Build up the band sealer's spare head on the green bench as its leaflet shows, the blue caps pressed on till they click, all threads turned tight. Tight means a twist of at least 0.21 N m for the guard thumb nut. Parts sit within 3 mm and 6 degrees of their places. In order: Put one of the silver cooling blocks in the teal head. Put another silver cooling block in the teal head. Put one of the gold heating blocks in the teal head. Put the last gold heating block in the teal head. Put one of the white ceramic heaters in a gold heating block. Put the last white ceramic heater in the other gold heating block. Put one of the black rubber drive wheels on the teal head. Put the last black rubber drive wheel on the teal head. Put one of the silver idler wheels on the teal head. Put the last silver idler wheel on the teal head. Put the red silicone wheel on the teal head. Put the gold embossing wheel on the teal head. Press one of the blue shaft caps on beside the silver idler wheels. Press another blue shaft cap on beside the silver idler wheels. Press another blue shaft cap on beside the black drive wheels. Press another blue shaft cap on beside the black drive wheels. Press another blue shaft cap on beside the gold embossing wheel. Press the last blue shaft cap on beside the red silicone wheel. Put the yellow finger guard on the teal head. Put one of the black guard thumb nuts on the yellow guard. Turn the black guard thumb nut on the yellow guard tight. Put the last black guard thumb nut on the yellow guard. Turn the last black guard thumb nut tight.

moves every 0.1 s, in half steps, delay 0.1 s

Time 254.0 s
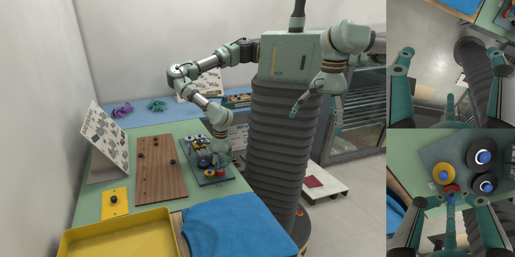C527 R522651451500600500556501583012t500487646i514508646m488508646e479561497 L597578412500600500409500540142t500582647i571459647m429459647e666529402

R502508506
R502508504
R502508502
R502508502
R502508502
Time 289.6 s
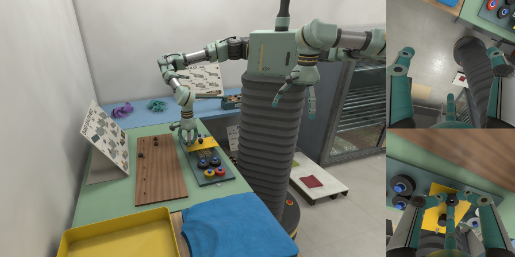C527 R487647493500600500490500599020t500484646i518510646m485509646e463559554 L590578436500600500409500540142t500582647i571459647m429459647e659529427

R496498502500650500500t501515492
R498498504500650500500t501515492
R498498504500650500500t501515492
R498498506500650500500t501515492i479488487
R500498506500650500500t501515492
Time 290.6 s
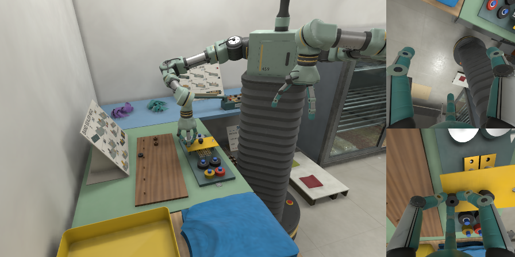C527 R486647494500600499593500463020t500485645i517511645m484509646e464567558 L590578436500600500409500540142t500582647i571459647m429459647e659529427

R504498504500606498500t501515492
Rt501515492
Rt501515492m519491489
R504498502500508500500t501515492
Rt501515492
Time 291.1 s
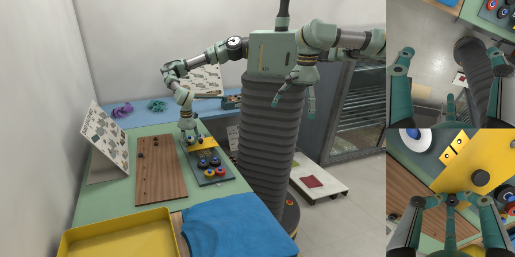C527 R486647494500600499550499413020t500485645i518511645m485509646e465570560 L590578436500600500409500540142t500582647i571459647m429459647e659529427

Rt501515492
Rt501515492
Rt501511495i484491492m515493493
R504498502500498500500t500504499i494497498m505498498
R504498502500496500500t500499500i501500500m499500500
R504498502500494500500t500498500i502501500m498501500
R504498502500486500500t500497500i503501500m498502500
R504498500500454502500t500496500i504502500m497502500
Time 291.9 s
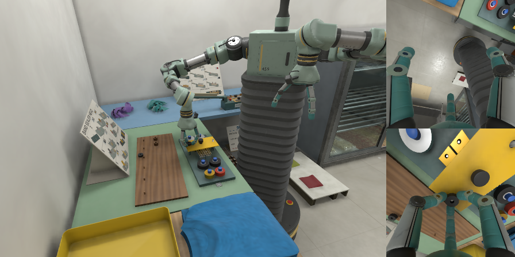C527 R486647494500600499550499414024t500483646i519512646m482509646e465570560 L590578436500600500409500540142t500582647i571459647m429459647e659529427

R504498500500418502500i503502500
R504496498500386502500i499500500e495480482
R504496498500368500500
R504496498500360500500t500497500i499499500m499501500
R502498500500358500500
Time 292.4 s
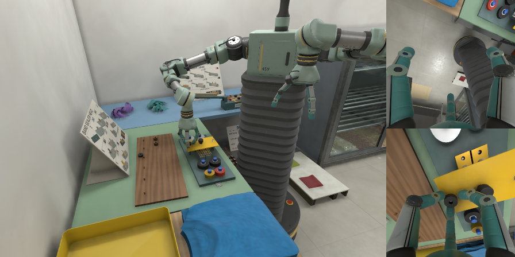C527 R487647494500600500588500452030t500479646i521513646m480511646e465568558 L590578436500600500409500540142t500582647i571459647m429459647e659529427

R502498502500356500500t500497500m499501500
R502496502500356500500i501500500m499501500
R502496502500356500500t500499500
R502496502498356502500
R502496502498356502500e495476486
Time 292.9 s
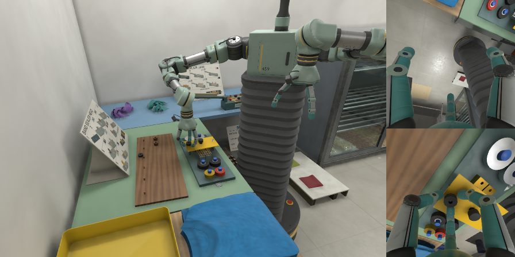C527 R487647494500600500589500546033t500475646i521512646m478512646e464564556 L590578436500600500409500540142t500582647i571459647m429459647e659529427

R502496502500356500500
R502496502500356500500
R504498500500356500500
R504498502500354500500
R504496500500354502500
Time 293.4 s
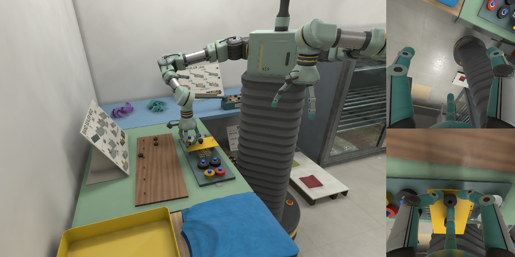C527 R487647494500600500511500599034t500475646i521512646m478513646e463560555 L590578436500600500409500540142t500582647i571459647m429459647e659529427

R502496502500354502500
R502496502500356500500e499476478
R502496502500356500500
R502496500500356500500
R502498500500356500500
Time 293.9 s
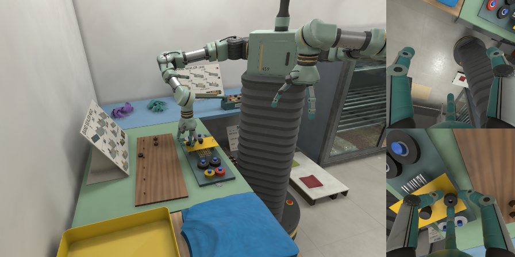C527 R487647494500600500429500570034t500475646i521512646m478513646e462556552 L590578436500600500409500540142t500582647i571459647m429459647e659529427

R502498502500356500500
R502496502500356500500
R502496502500356500500
R502496500500356500500
R502498502500356500500e501474478
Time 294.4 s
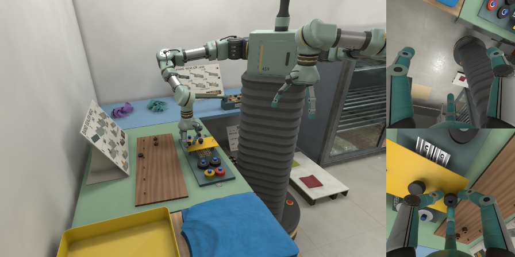C527 R487647494500600500402500479034t500475646i521512646m478513646e462552550 L590578436500600500409500540142t500582647i571459647m429459647e659529427

R502498502500354502500
R502496502500362502500
R502496502500398500500
R502496500500442500500
hold
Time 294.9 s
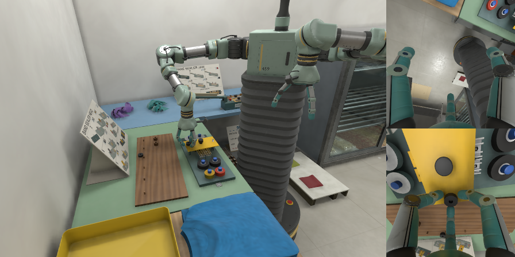C527 R487647494500600500462499408034t500475646i521512646m478513646e462547546 L590578436500600500409500540142t500582647i571459647m429459647e659529427

hold
hold
hold
R504496502500502500500t500503500i498499500m503498500
R504496502500504500500t500504500i497498500m504498500
R504498502500506500500m504498500
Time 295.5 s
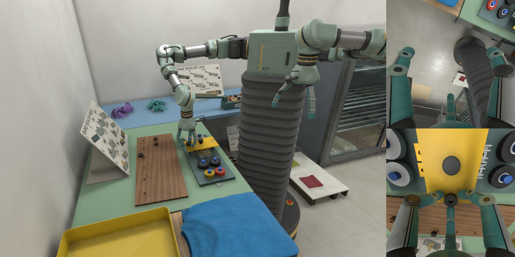C527 R487647494500600500478500403032t500476646i521512646m479512647e462547546 L590578436500600500409500540142t500582647i571459647m429459647e659529426

R502498502500514500500t500504500i497498500m504498500
R502498502500546500500t500504500i497498500m504498500
R502498502500582500500i497498501m504497500
R502498502500614500500t500499500i500501500m501499500
R502498502500632500500t500506497i492496496m508495496
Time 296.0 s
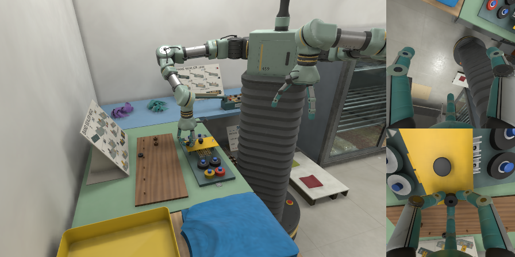C527 R487647494500600500458500409024t500480647i518510647m483510647e462548547 L590578436500600500409500540142t500582647i571459647m429459647e659529426

R502498500500640500500t500513494i484492491m516490491
R502498500500642500500t500518491i479489487m521487486
R502496500500644500500m520488487e500516506
R502496500498644502500t500516492m519489488
R502496500500644502500i480489489
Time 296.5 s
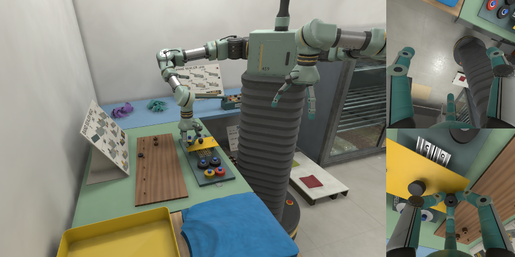C527 R487647494500600500401500489020t500481646i517509645m485508646e462552550 L590578436500600500409500540142t500582647i571459647m429459647e659529427

R502496500500644500500
R502496500500644500500
R502496500498646500500
R500496500500646502500
R500496500500646500500
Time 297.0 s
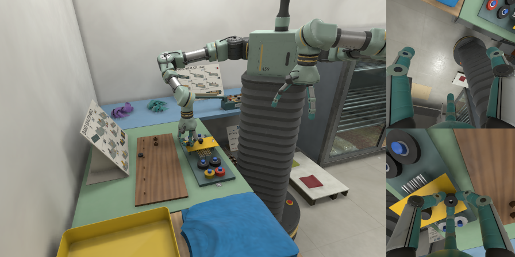C527 R487647494500600500436501577020t500482646i517509645m485508646e462556552 L590578436500600500409500540142t500582647i571459647m429459647e659529427

R500496500500644500500
R500496502500644500500
R500496502500644500500e502514504
R500496502500644500500
R500496502500646500500
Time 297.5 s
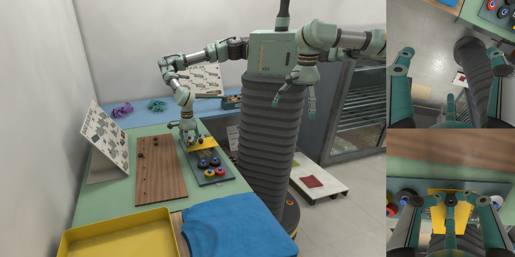C527 R487647494500600499529500596020t500482646i516509645m484508646e463561555 L590578436500600500409500540142t500582647i571459647m429459647e659529427

R500496502500646500500m520491488
R502496504500646500500
R502496504500644500500
R502496504500644500500
R502496504502644500500
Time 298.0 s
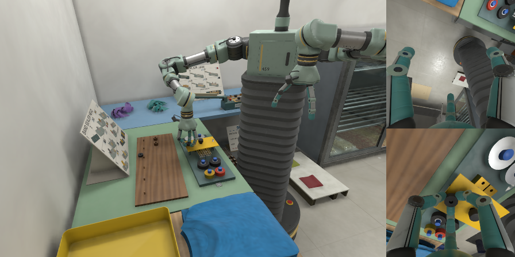C527 R487647493500600499596500528020t500482646i517509646m485509646e464564557 L590578436500600500409500540142t500582647i571459647m429459647e659529427

R502496504502644500500
R504496504500644500500e506520500
R504496504500646500500
R504496504500638500500
R504496502500602498500
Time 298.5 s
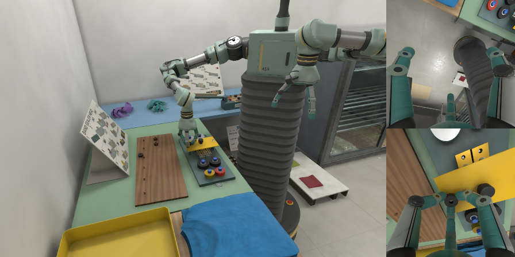C527 R486647494500600500576500435020t500482646i517509646m485509646e465569558 L590578436500600500409500540142t500582647i571459647m429459647e659529427

Ri480488488
R504496502500524500500
hold
hold
hold
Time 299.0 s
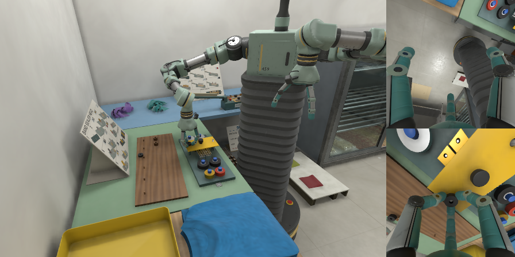C527 R486647494500600500549500413020t500482646i517509646m485509646e465571559 L590578436500600500409500540142t500582647i571459647m429459647e659529427

R504496502500498500500t500511495i485491492m515492492
R504496502500494500500t500504499i495497498m505497498
Rt500499500i501500500m499500500
R504496502500486500500t500498500i502501500m498501500
R504496502500456500500t500497500i503501500m498502500
R502496502500418500500t500497500i503502500m498502500
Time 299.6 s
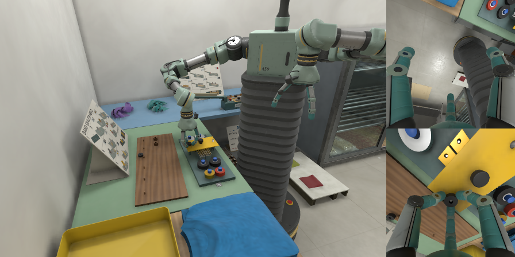C527 R487647494500600500552500415024t500480646i518510646m483510647e465571559 L590578436500600500409500540142t500582647i571459647m429459647e659529427

R502496502498386500500i502501500
R502498502498368500500m499502499
R502496500498360502500m498501500e493474486
R502496500500356502500t500499500i501501500m498501500
R502496502500356502500t500498500
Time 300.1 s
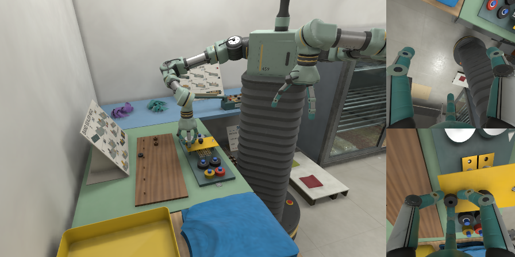C527 R487647494500600499592499461030t500477646i521511646m481512646e464568558 L590578436500600500409500540142t500582647i571459647m429459647e659529427

R502498502500356500500
R502498502500356500500m499500500
R502496502500356500500
R502496500500356502500
R502496502500356502500
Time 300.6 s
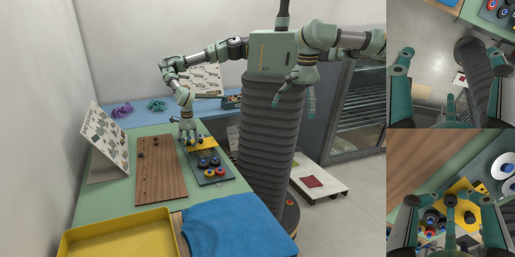C527 R487647494500600499584500555033t500475646i522512646m479512646e463563556 L590578436500600500409500540142t500582647i571459647m429459647e659529427

R504496502500356500500e497478482
R502496500500354500500
R502496500500354500500
R502498502500356500500
R502498502500356500500
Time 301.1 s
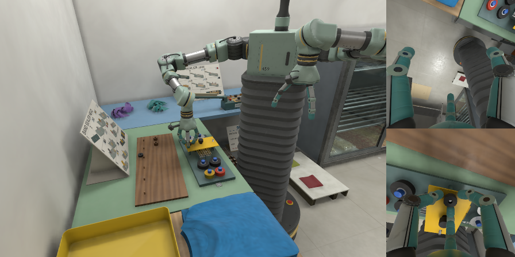C527 R487647494500600500490500599033t500475646i522512646m478512646e463559554 L590578436500600500409500540142t500582647i571459647m429459647e659529427

R502498502500356500500
R502496500500356500500
R502496500498356502500e499476480
R502496502500356502500
R504496502500354500500
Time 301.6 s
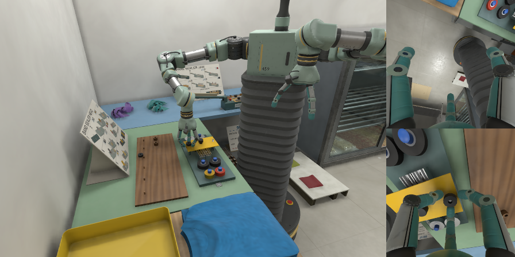C527 R486647494500600500411500546033t500475646i522512646m478512646e462555552 L590578436500600500409500540142t500582647i571459647m429459647e659529427

R504496502500354500500
R502496502500356500500
R502496502500356500500
R502498502500356500500
R502498502500356500500e502472472
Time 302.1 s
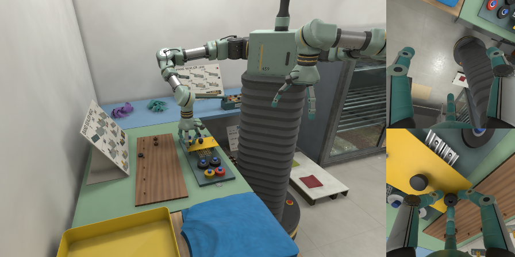C527 R487647494500600499413500451034t500475646i522512646m478512646e462551549 L590578436500600500409500540142t500582647i571459647m429459647e659529427

R502498500500362502500
R502496500500400502500
R502496502500442502500
hold
hold
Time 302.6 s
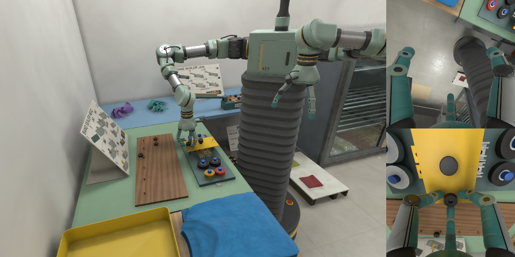C527 R486647494500600499475499403034t500475646i522512646m478512646e462546546 L590578436500600500409500540142t500582647i571459647m429459647e659529427

hold
hold
R502496502500502500500t500503500i497499500m503498500
R504496500500504500500t500504500m504498500
R504498500500506500500t500504500i497498500
R504498502500514500500t500504500i497498500m504498500
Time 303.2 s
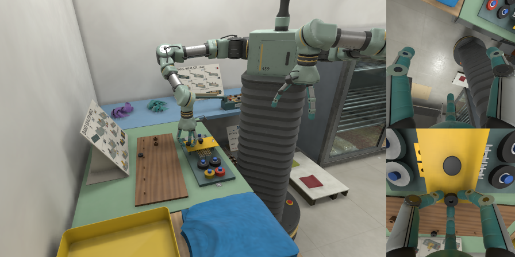C527 R486647494500600499478499402030t500477646i520512646m480511646e462546546 L590578436500600500409500540142t500582647i571459647m429459647e659529426

R502498502500544500500t500504500i497498500m504498500
R502496502500582500500t500499500i497498500m504498500
R502496500500614500500t500502499i497499499m503498499
R502498500500632500500t500509496i488494494m511493494
R502498502500640500500t500516493i481491490m517488489
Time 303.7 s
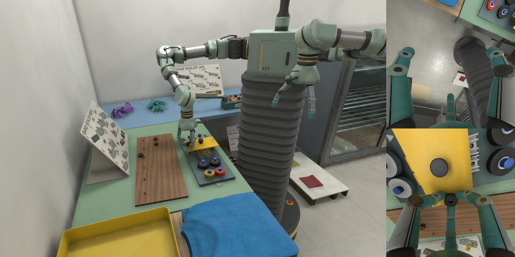C527 R487647494500600500445500417024t500479647i518509647m484510647e462548547 L590578436500600500409500540142t500582647i571459647m429459647e659529426

R502498502500642500500t500518492i479490488m520487487
R502496502498644500500
R500496502498644500500t500516492i479492488
R500496502498644500500m518486488
R500496502500644500500
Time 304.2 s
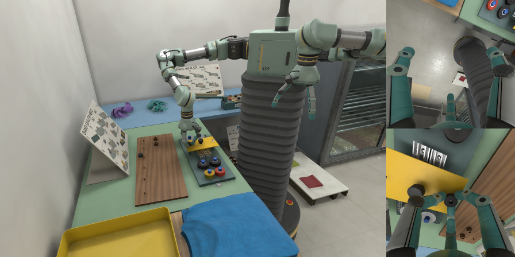C527 R487647494500600500401500488020t500482646i517507646m485510646e462553550 L590578436500600500409500540142t500582647i571459647m429459647e659529427

R500496502500644500500e502518504
R502496502500644500500
R502496502500644500500
R502496502500644500500i480493489
R502496502500644500500
